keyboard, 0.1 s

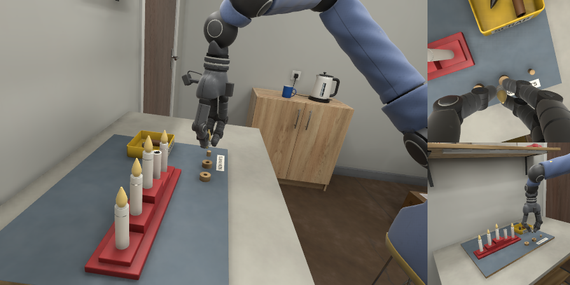R 14 247 619, 0 100 -1, 44 1 90, 7, tips 0 -15 176, 15 15 178, -15 14 178. Camera 1198, 5 38 92, 99 -12 0

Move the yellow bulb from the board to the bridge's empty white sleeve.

> a5 r21 s7 x7
